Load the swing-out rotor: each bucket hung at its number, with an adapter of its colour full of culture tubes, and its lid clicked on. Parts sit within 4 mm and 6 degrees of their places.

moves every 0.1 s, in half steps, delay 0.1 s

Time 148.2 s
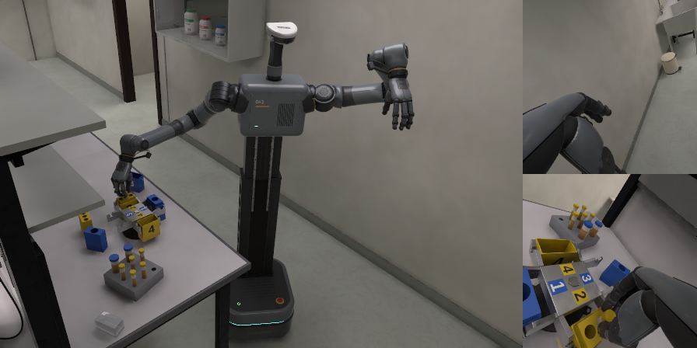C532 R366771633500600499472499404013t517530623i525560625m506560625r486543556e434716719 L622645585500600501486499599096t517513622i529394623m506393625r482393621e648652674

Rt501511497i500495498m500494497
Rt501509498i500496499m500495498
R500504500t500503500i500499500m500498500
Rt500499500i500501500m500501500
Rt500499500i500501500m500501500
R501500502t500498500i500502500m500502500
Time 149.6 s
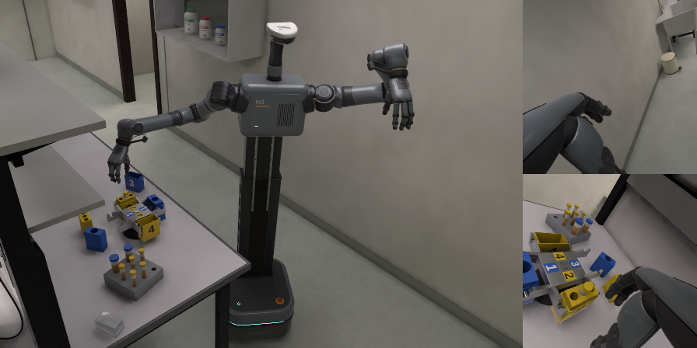C532 R356760656500600499469499405070t516503624i527590625m506589625r487541565e438712726 L622645585500600501486499599096t517513622i529394623m506393625r482393621e648652674

R485500620e538506513
R502502621502504499500e543512512
R513514617502506499500e545510511
R518530605e540502513
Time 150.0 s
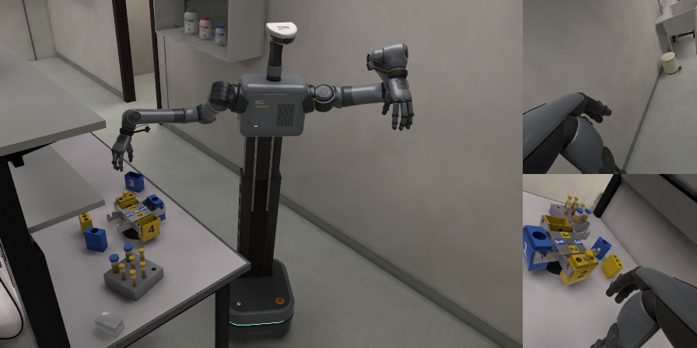C532 R355761682499600499466499406073t516502624i528591625m506591625r487540566e447714728 L622645585500600501486499599096t517513622i529394623m506393625r482393621e648652674

R514554579502502499500
R509574550502502499500
R503568522
R500546506
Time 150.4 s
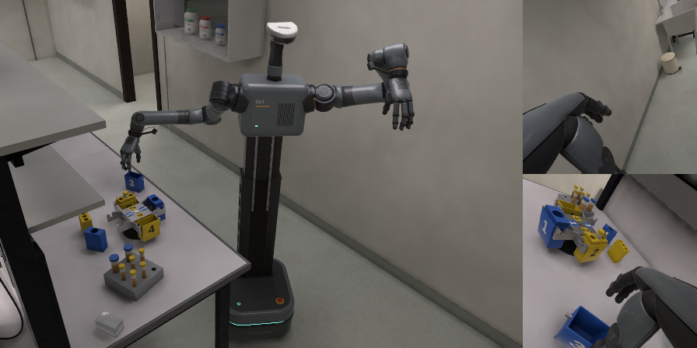C532 R358775695500600500465499406073t516502624i528591625m506591625r487540566e451716728 L622645585500600501486499599096t517513622i529394623m506393625r482393621e648652674

R500522500
hold
hold
hold
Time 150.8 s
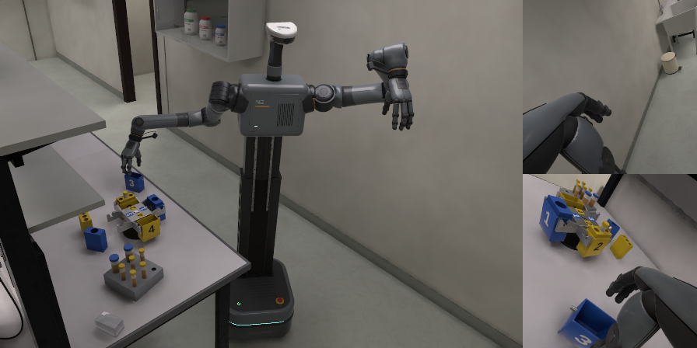C532 R358778695499600500465500406073t516502624i528591625m506591625r487540566e450716727 L622645585500600501486499599096t517513622i529394623m506393625r482393621e648652674

R497514499501502502500t501501500i500498500m500497500
R496530495t501507500i499493500m500492500
R497540497t500510500i499489500m500488500
R497540499t500510500i499489500m500488500
